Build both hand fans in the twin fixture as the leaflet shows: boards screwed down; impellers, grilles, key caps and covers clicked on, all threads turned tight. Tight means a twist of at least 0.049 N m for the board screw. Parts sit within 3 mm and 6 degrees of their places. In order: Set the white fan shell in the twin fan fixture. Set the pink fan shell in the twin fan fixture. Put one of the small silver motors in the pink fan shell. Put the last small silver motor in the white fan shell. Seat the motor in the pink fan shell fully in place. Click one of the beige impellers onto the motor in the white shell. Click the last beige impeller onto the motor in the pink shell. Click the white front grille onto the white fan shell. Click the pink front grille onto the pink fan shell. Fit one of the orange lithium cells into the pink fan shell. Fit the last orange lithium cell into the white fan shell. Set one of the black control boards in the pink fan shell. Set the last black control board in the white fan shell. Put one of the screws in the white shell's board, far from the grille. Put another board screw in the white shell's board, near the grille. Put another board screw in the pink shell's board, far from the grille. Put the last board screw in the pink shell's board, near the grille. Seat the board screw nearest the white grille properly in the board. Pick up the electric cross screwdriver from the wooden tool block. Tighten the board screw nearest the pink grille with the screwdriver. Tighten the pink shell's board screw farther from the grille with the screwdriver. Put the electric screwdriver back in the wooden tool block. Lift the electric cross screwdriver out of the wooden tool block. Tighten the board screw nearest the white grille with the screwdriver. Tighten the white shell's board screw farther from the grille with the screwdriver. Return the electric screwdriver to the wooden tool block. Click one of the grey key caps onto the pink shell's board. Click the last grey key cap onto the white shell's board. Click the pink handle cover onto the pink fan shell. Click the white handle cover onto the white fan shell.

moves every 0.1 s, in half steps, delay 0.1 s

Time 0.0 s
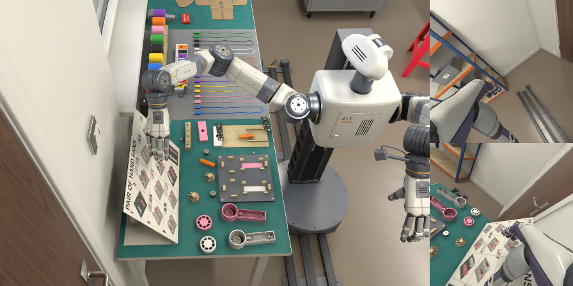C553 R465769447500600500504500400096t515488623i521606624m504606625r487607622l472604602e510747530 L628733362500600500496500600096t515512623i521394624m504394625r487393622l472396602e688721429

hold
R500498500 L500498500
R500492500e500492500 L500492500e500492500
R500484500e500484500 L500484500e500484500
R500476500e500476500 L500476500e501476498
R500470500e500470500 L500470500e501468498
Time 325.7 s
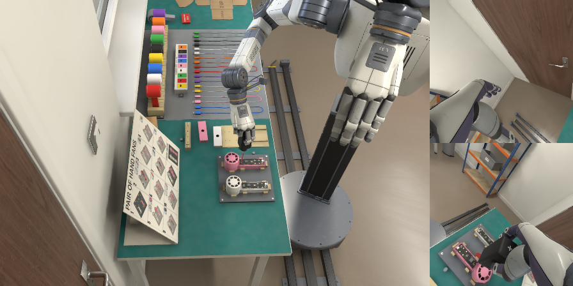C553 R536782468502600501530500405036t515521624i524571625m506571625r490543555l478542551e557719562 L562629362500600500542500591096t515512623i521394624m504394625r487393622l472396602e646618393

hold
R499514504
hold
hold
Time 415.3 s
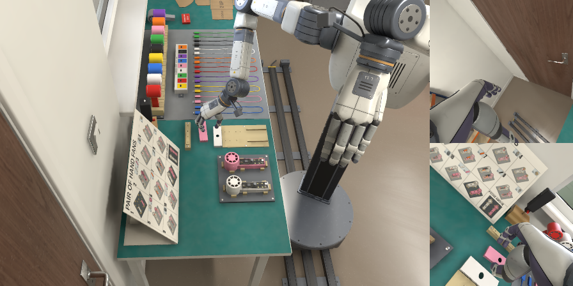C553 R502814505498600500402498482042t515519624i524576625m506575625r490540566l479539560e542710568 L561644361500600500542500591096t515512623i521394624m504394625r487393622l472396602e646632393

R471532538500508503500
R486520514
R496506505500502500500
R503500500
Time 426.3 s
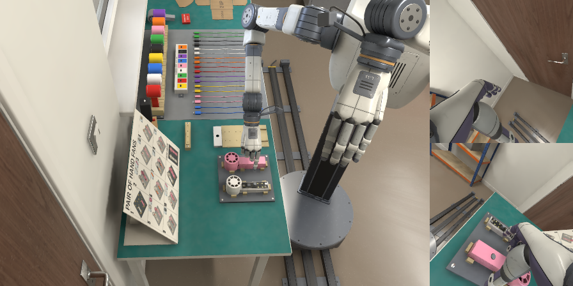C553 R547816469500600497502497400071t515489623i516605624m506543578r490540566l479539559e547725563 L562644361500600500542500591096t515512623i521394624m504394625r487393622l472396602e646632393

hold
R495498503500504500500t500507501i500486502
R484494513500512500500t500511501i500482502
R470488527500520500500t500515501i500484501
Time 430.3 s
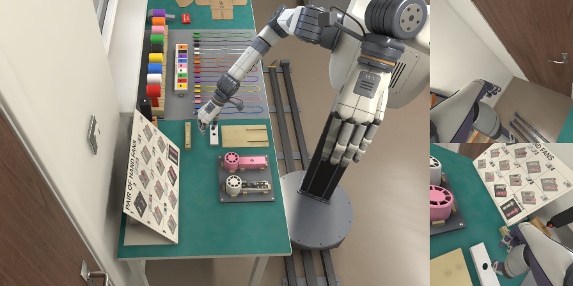C553 R503822505500600500421500439017t515524625i515569625m506544575r490540566l479539560e573731568 L562644361500600500542500591096t515512623i521394624m504394625r487393622l472396602e646632393

hold
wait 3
Rt500499500i500502500
Rt500492502i501511502m499501511
Rt500479502i501523501m499509531
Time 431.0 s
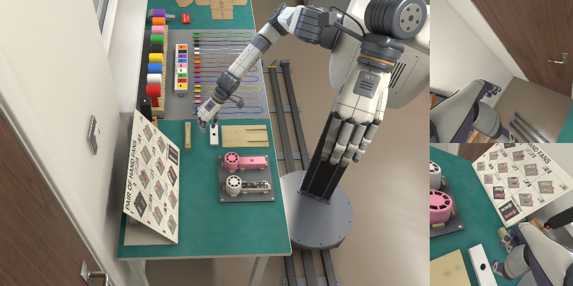C553 R502820505500600500421500439018t515524624i515570626m506544575r490540566l479539560e573729569 L562644361500600500542500591096t515512623i521394624m504394625r487393622l472396602e646632393

Rt500469500i504530499m498537547
Rt500472497i504524497m500559538
Ri503514498m501547520
Ri505507499m502531503
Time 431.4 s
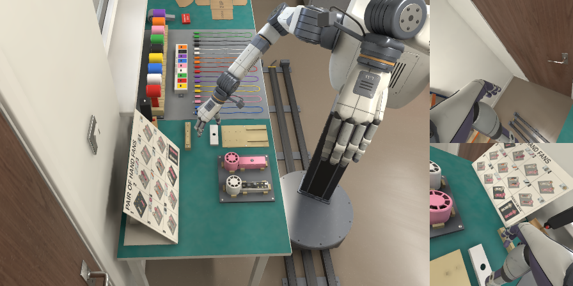C553 R502820505500600500421500439087t515493624i519601625m505587625r490540566l479539560e573729569 L562644361500600500542500591096t515512623i521394624m504394625r487393622l472396602e646632393

hold
hold
R502500501500506500500t500510502i501495501m500494500
R506500502500514500500t500517502i500488501m500488500
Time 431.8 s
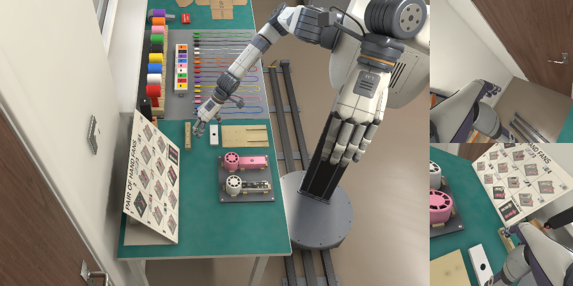C553 R502820505500600500420500439096t515488623i523604625m506605625r490540566l479539560e573729569 L562644361500600500542500591096t515512623i521394624m504394625r487393622l472396602e646632393

R509500505500524500500t500516501m500488500
R511500506499532502500t500511500m500488500
R512502504500536503500t500509500i501494499m500488500
R513502506500538503500t500513500i501491499m500488500
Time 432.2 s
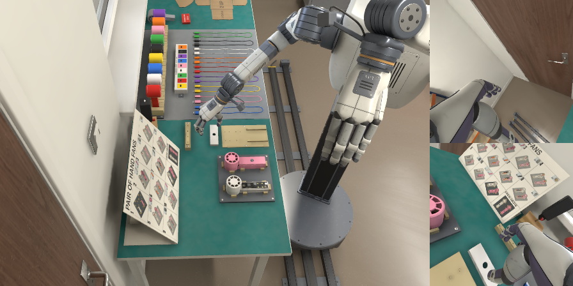C553 R504820507500600500411500454070t515506625i523592626m506590625r490540566l479539560e583736564 L562644362500600500542500591096t515512623i521394624m504394625r487393622l472396602e646632393

R511502506502538501500t500512500i500490500m500488500
R512502507500538500500i500489500m500495500
R511502506499538502500t500502500i500495500m500495500e558536439
R512502507500536503500t500501500i500495500m500496500e543526450
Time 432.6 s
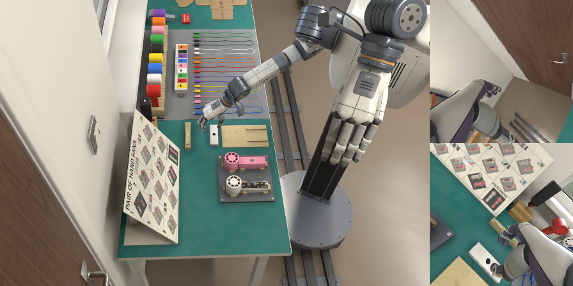C553 R507820508499600500402499479045t515519625i524579626m506578625r490540566l479539560e599746552 L562644361500600500542500591096t515512623i521394624m504394625r487393622l472396602e646632393

R509502505500528503500t500502499m500497499r500500499e528516466
R506502505500520500500t501514497i499492499m500493498r500500497l500500498e516508480
R503502503500510500500t501505499i500497499m500497499r500500499l500500499e508504491
Rt500497501i500499500m500501501r500500501l501500500
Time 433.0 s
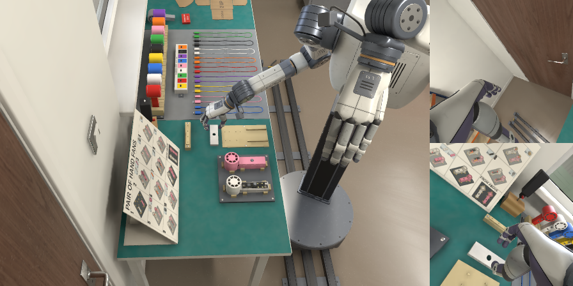C553 R508821509498600500400498498032t515525623i523573625m506572624r490540565l478539559e605750545 L562644361500600500542500591096t515512623i521394624m504394625r487393622l472396602e646632393

hold
Rr500500501l500500501
Rt500498500
R498508499
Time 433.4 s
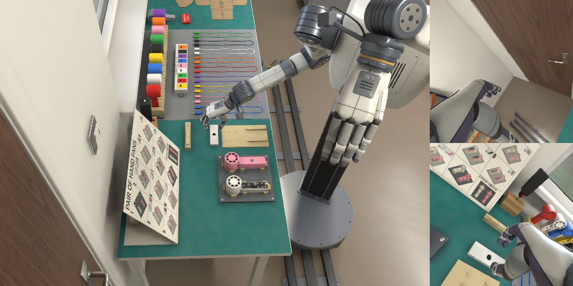C553 R508821509498600500400498498040t515520625i524574625m506575625r490540566l479539560e606750544 L562644361500600500542500591096t515512623i521394624m504394625r487393622l472396602e646632393

R498524499e487500507
R498540499e477500512
R498550499e474500513
R500548500e478502505
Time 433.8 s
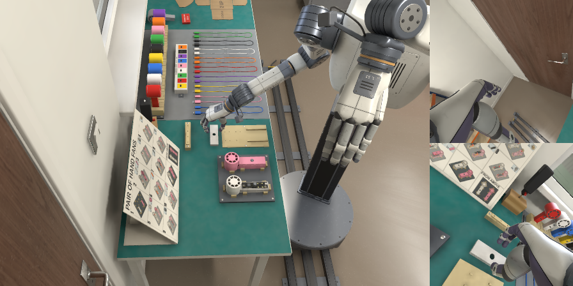C553 R508826509498600500400498498040t515519624i524574625m506575625r490540566l478539560e603750545 L562644361500600500542500591096t515512623i521394624m504394625r487393622l472396602e646632393

R501538498e482502503
R501522498e489502504
Re496502502
R500502500
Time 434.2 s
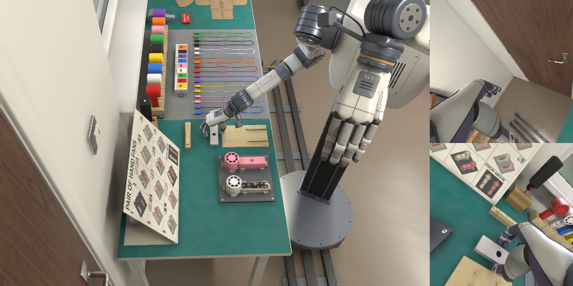C553 R508833508498600500400498498040t515519624i524574625m506575625r490540566l478539560e600750546 L562644361500600500542500591096t515512623i521394624m504394625r487393622l472396602e646632393

hold
Rt500506500i500495500m500495500
hold
Ri500495500m500495500
Rt500499500m500495500
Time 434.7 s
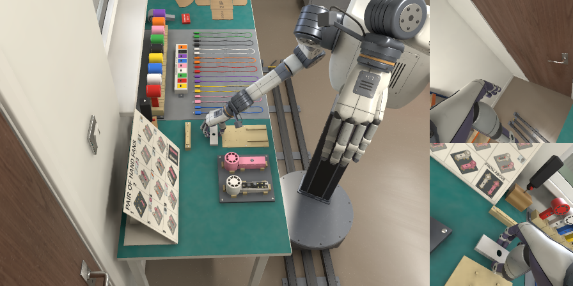C553 R508833509498600500400498498033t515523625i524571626m506571626r490540566l478539560e600750546 L562644362500600500542500591096t515512623i521394624m504394625r487393622l472396602e646632393

Rt501512497i499494499m500494498r500500499l501500499
Rt502526492i499488497m499489496r500500497l501500497
Rt504537486i498484495m499485493
Rr500500497l501500497
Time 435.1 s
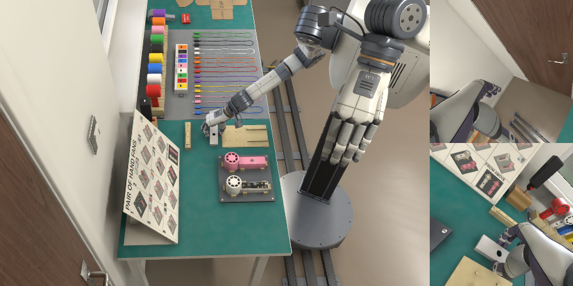C553 R508833508498600500400498498030t515524624i523569626m506569625r490540565l479539559e600750546 L562644361500600500542500591096t515512623i521394624m504394625r487393622l472396602e646632393

Ri498482494m500483493r500500497l501500497
Rr500500497
Rr500500497l500500498
Rr500500497l500500498
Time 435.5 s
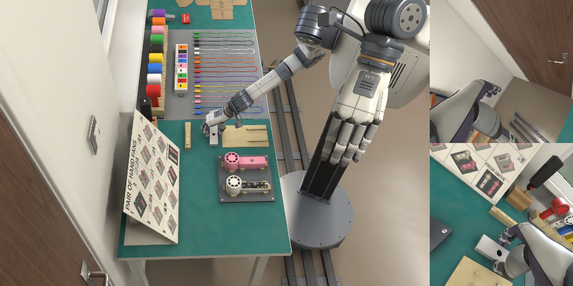C553 R508833508498600500400498498028t515525624i524569625m507569625r490540561l480539555e600750546 L562644361500600500542500591096t515512623i521394624m504394625r487393622l472396602e646632393

hold
R500498500
R501484498i498483495r499501498l500501499e493488518
R502466494500496500500e487474535
R510448482502484501500e484464549
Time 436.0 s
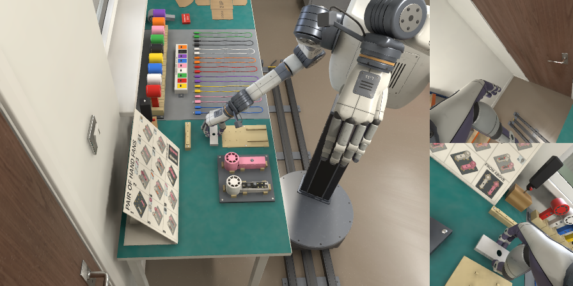C553 R508832508498600500400498498028t515525624i524568625m507569625r490540558l479539553e599750547 L562644361500600500542500591096t515512623i521394624m504394625r487393622l472396602e646632393

R519438467500474500500r500501499l500501499e483458553
R530430450500462500500
R536422439498454499500
R543424432500450497500r500501499l500501499
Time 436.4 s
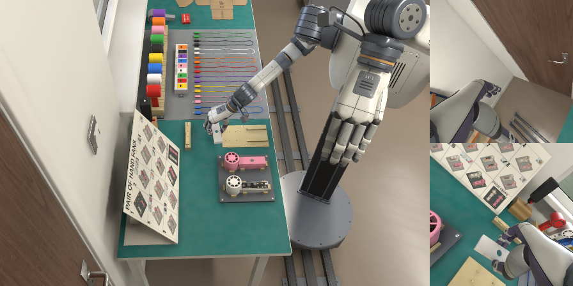C553 R512820502497600500402497482028t515525624i524569625m507569625r490541557l478541552e596742557 L562644362500600500542500591096t515512623i521394624m504394625r487393622l472396602e646632393

R547432427500448497500
R549444418501446498500e446468531
R552458414500446500500e439482518
R556474409498448499500
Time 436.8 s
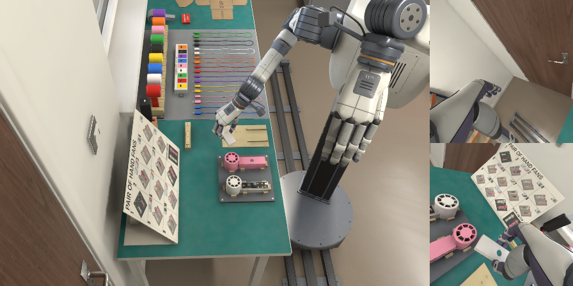C553 R521806488498600500414498448028t515525624i524569625m507569625r490542556l478542551e586732567 L562644362500600500542500591096t515512623i521394624m504394625r487393622l472396602e646632393

R557486407498450499500
R557494405498450499500
R557498405498450499500
R557500405498450499500
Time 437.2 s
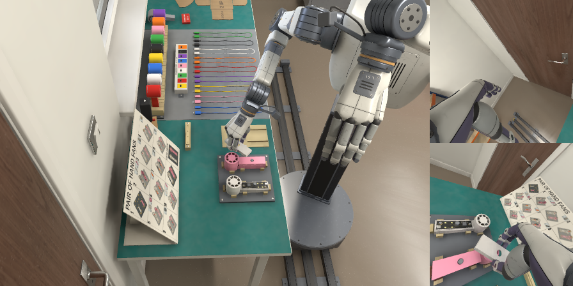C553 R532802469498600499437498422028t515525624i524569625m507569625r490542556l478542551e572734566 L562644361500600500542500591096t515512623i521394624m504394625r487393622l472396602e646632393

R557500405498450499500
R556506406498448499500
R552518414500448500500
R536550439500448500500
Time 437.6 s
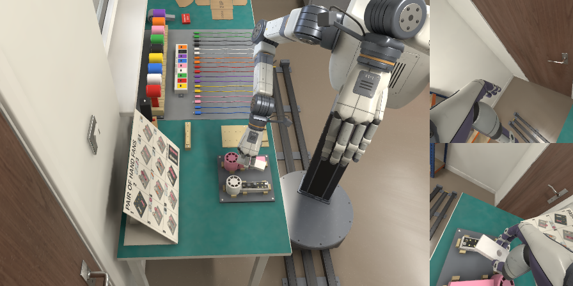C553 R544803451499600498468498405028t515525624i524569625m507569625r490542556l478542551e555740556 L562644362500600500542500591096t515512623i521394624m504394625r487393622l472396602e646632393

R519574467498450499500
R503576490500464497500
R497556497498480499500
R499530502
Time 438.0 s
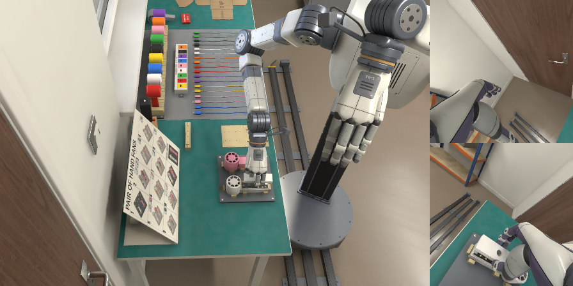C553 R549814442500600499501499400028t515525624i524569625m507569625r490542556l478542551e539741545 L562644361500600500542500591096t515512623i521394624m504394625r487393622l472396602e646632393

hold
hold
hold
R498500499
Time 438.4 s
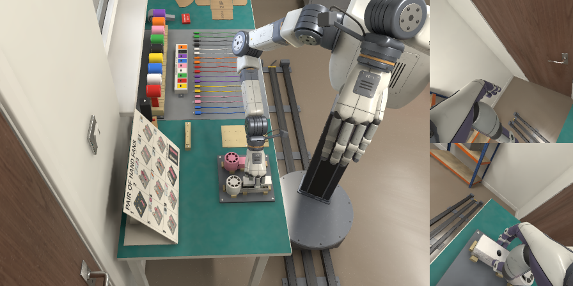C553 R549818442500600498504498400028t515525624i524569625m507569625r490542556l478542551e538741544 L562644362500600500542500591096t515512623i521394624m504394625r487393622l472396602e646632393

hold
hold
R501500498
hold
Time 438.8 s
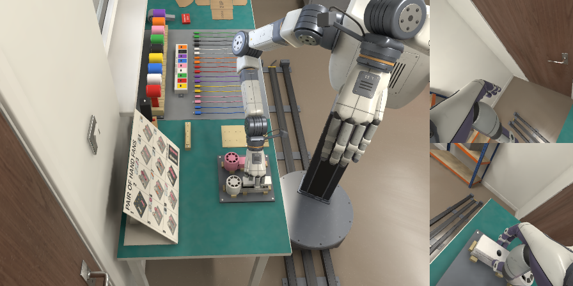C553 R549818442500600498503498400028t515525624i524569625m507569625r490542556l478542551e538741544 L561644361500600500542500591096t515512623i521394624m504394625r487393622l472396602e646632393

hold
hold
R494510498
R491518498500500497500
R491522498
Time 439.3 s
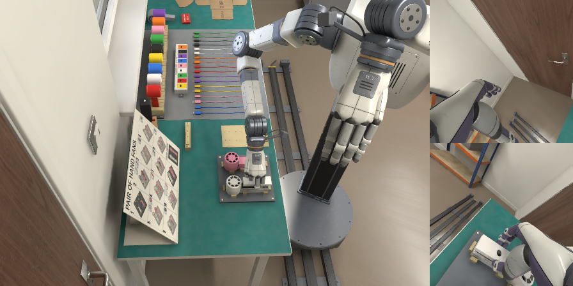C553 R549819442500600498503498400028t515525624i524569625m507569625r490542556l478542551e538741543 L562644361500600500542500591096t515512623i521394624m504394625r487393622l472396602e646632393

R493518499
R496516499
R500514500
hold
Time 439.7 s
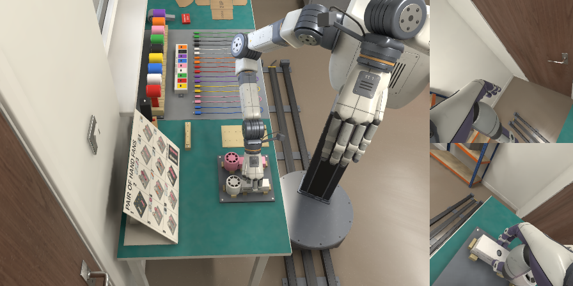C553 R547823441501600498503498400028t515525624i524569625m507569625r490542556l478542551e537742542 L562644361500600500542500591096t515512623i521394624m504394625r487393622l472396602e646632393

hold
hold
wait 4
R502508501
R502512501
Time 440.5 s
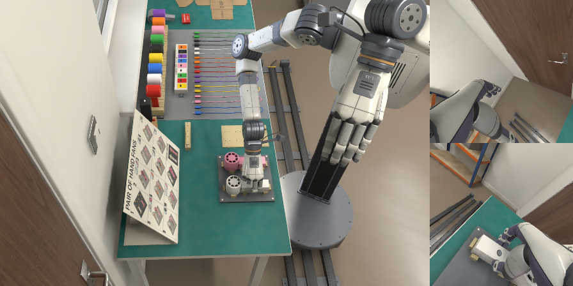C553 R548824441501600498503498400028t515525624i524569625m507569625r490542556l478542551e538742541 L562644361500600500542500591096t515512623i521394624m504394625r487393622l472396602e646632393

R500518503
R500522503t505535487r500501500
hold
Rt504535487
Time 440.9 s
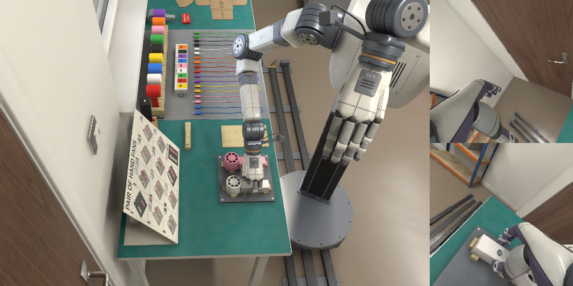C553 R548824441501600497503497400028t515525624i524568625m507568625r490542556l478542551e538743541 L562643362500600500542500591096t515512623i521394624m504394625r487393622l472396602e646632393

hold
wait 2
R500508503
R500500503t503527491i498487496m499488495
R500498503t501509498i499495499m500495499
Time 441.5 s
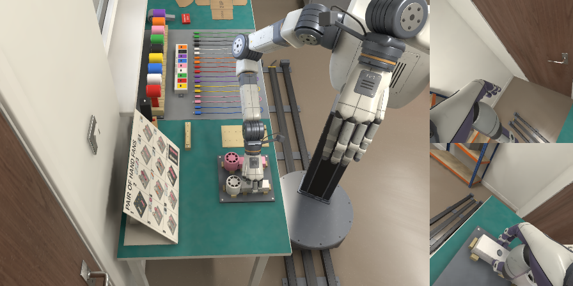C553 R548824441501600497503497400028t515525624i524569625m507569625r490543556l478542551e538743541 L562644362500600500542500591096t515512623i521394624m504394625r487393622l472396602e646632393

Rt500499500i500501500m500501500
Rt500497500i500503500m500502500
Rt500495500i500505500m500504500
Rt500492500i500507500m500507500r500499502l500499504
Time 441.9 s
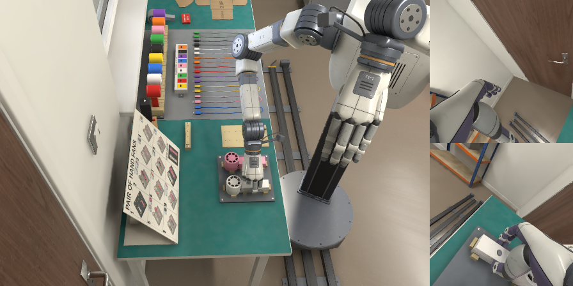C553 R548824442501600498503498400034t515523624i524572625m507571625r490543556l478542551e538742541 L562644361500600500542500591096t515512623i521394624m504394625r487393622l472396602e646632393

Rt500494500m500508500r500498506l500499503
Rt500497500i500502500m499503500r500499505l501498506
R500498497r500499503l500500503
R501486498r500500502l500500503
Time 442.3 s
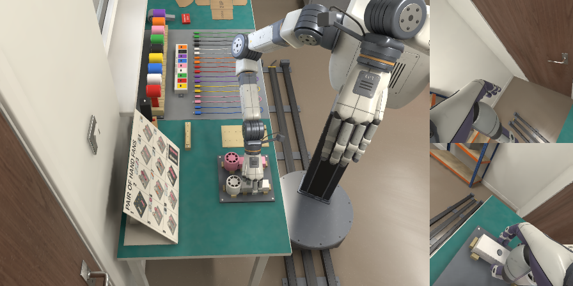C553 R548824442501600498503498400046t515517624i524577625m506578625r490541561l478540555e538742542 L561644361500600500542500591096t515512623i521394624m504394625r487393622l472396602e646632393

R500470500m500499500r500500502l500500502
R499448502r500500502
R500432500r500500502
R500422497r500500502l501500501
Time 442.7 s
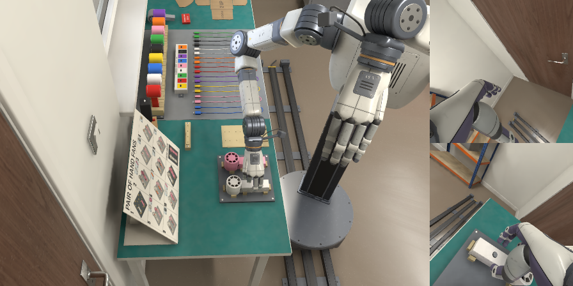C553 R547816442501600498503498400045t515517624i524577625m506577625r490541563l478540558e536740543 L562644361500600500542500591096t515512623i521394624m504394625r487393622l472396602e646632393

R500426500
R500440500r500500502
R500460500r500499501l500499501
R500480500
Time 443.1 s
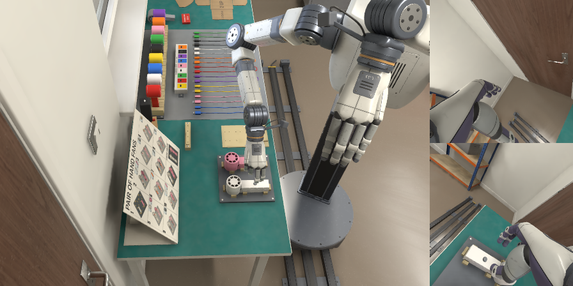C553 R548803442501600498503498400045t515517624i524577625m506577625r490541566l479540559e532735545 L562644361500600500542500591096t515512623i521394624m504394625r487393622l472396602e646632393

hold
R500500500
hold
hold
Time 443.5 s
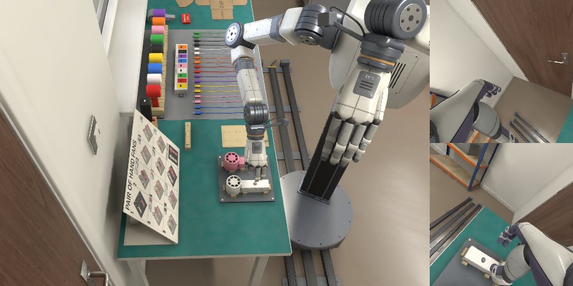C553 R548801442501600498503498400045t515517624i524577625m506577625r490540566l479539560e531733546 L562644361500600500542500591096t515512623i521394624m504394625r487393622l472396602e646632393

hold
hold
hold
hold
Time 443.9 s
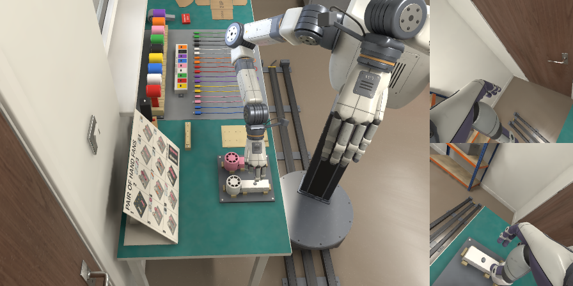C553 R548801442501600498503498400045t515517624i524577625m506577625r490540566l479539560e531733546 L562644361500600500542500591096t515512623i521394624m504394625r487393622l472396602e646632393

hold
hold
hold
hold
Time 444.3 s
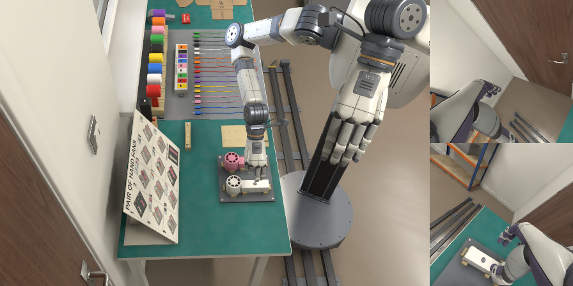C553 R548801442501600498503498400045t515517624i524577625m506577625r490540566l479539560e531733546 L562644361500600500542500591096t515512623i521394624m504394625r487393622l472396602e646632393

done
